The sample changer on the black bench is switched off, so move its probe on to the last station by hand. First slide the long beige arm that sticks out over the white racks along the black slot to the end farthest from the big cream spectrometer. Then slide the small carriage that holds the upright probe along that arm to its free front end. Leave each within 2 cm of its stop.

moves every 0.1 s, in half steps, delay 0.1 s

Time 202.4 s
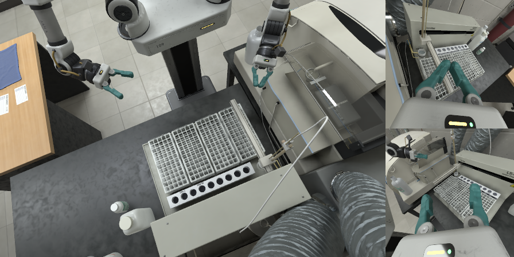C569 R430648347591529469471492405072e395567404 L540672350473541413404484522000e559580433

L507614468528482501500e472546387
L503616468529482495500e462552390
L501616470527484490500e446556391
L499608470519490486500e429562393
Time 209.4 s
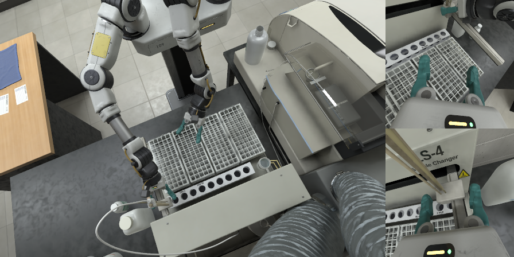C569 R449712254530558424407500463072e401649358 L473698314461555426411499546072e481602391

hold
L502498504
hold
R502496504500500500460
R502498504500500500460
R502498504500500500460
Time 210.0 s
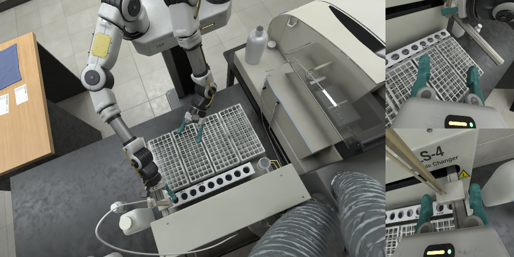C569 R449712254530558424407500463072e401649357 L474698314461555426411499546072e482601391

hold
R502496504500500500460
R502496504500500500490
R497498514500500500490
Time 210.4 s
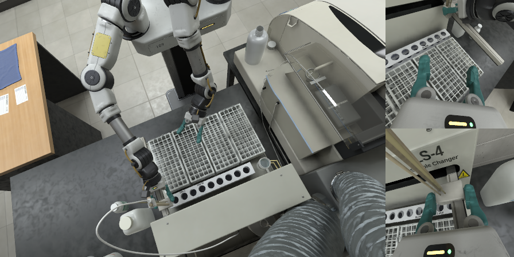C569 R449712254530558424407500463053e401649357 L473698314461555426411499546072e482601391

R491498533500500500490
R481498558
R471498580e428528560
R465498595e425530574
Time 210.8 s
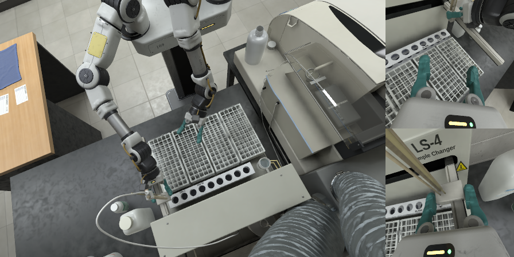C569 R446712261529558424407499464053e394651362 L474698314461555426411499546072e482601391

R462500605e426524584
R460500609e432516588
R460500611
R460500611
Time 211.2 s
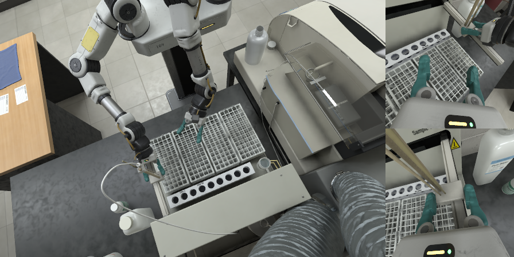C569 R438712282528558423407498464053e379658379 L474698314461555426411499546072e482601391

R460500613e454508608
R462500607e464504607
R465500595e473494594
R473500580e481486577
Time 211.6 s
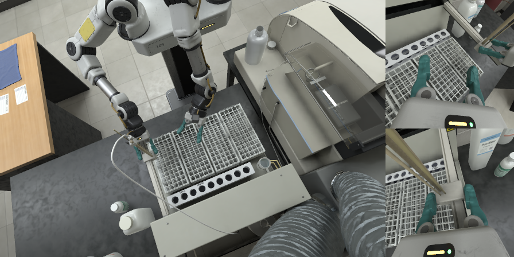C569 R429712303528558423407498464053e370661402 L474698314461555426411499546072e482601391

R478500562e486488561
R486500547
R491500533
R496500520
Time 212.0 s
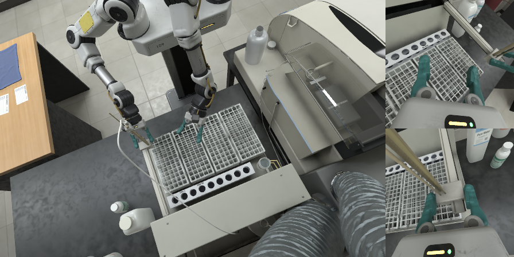C569 R425712314528558424407499464053e368660416 L474698314461555426411499546072e482602391

R499500512
hold
hold
hold
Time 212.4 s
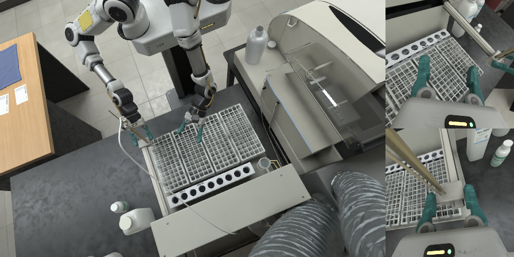C569 R424711316529558424407499464053e367658418 L474698314461555426411499546072e482602391

R502500502500500498519
hold
hold
hold
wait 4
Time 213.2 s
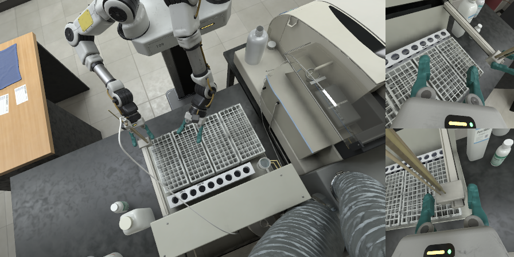C569 R424712316529558424407500464072e367658417 L474698314461555426411499546072e482602391

R497492512
R491484527
R486474545502500500500
R481466558504500502500e486454549
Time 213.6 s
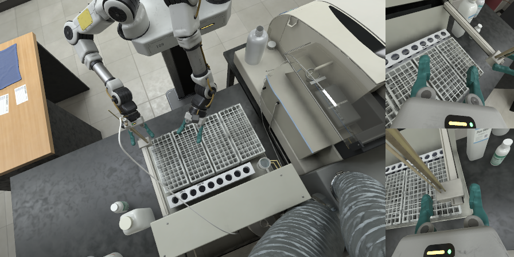C569 R424710318530558424407500464072e367657420 L474698314461555426411499546072e482602391

R478460560506500503500e485444551
R481460557506500503500e482432541
R486466543e480426518
R489472531504500500500e483432507
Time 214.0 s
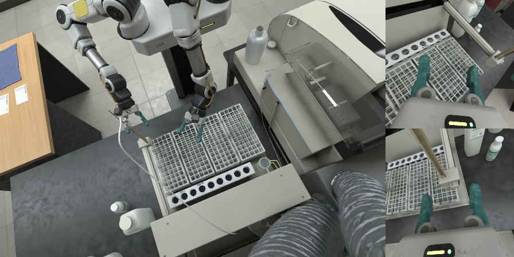C569 R419703329529561426407500464072e363646429 L474698315461555426411499546072e482602391

R494482518e490454499
Re496480498
hold
R502498502
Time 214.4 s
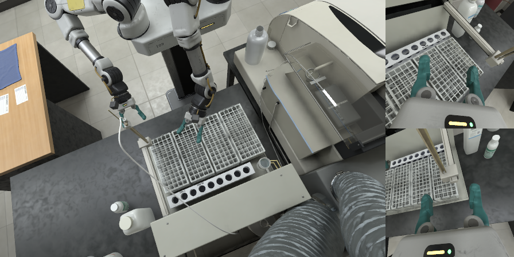C569 R417699333528562427407500464072e361636430 L474698314461555426411499546072e482601391

hold
hold
hold
hold
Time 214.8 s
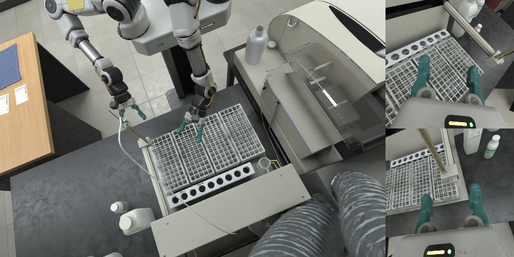C569 R418699333529562427407500464072e361636430 L474698314461555426411499546072e482602391

hold
hold
hold
hold
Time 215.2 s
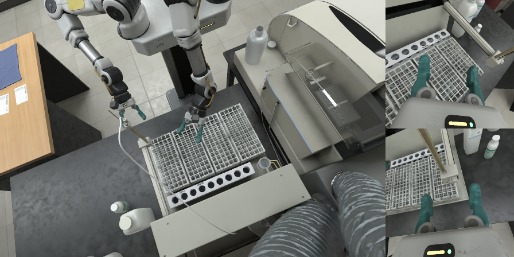C569 R418699333529562427407500464072e361636430 L474698314461555426411499546072e482601391

done
